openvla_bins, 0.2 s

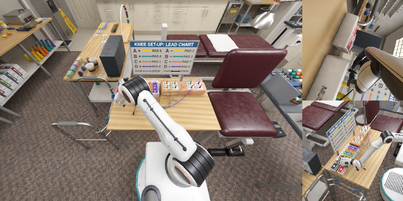R -184 -169 1071, 60 -40 69, -76 -54 36, 4, tips 24 49 155, 27 84 157, 9 64 90, -15 61 80, -32 59 73. Base. Head 0 54. Camera 858, 0 -58 -81

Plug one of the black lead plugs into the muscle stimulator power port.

128 128 128 128 128 128 9 128 128 128 128 127 127 127 127 133 129 127 131 128 127 131 128 128 128 128 128
